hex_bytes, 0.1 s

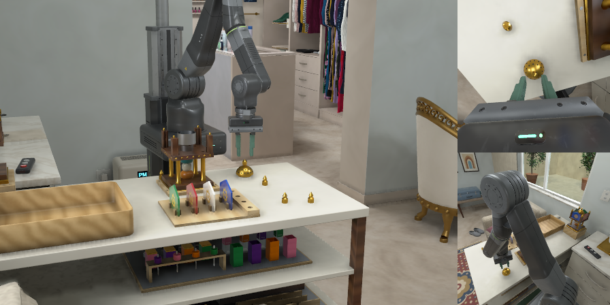R 55 483 1877, 0 100 0, -99 0 -10, 32. Base. Camera 564, 0 25 97, 100 0 0

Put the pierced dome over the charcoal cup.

8037FC86D800800800B66800800800
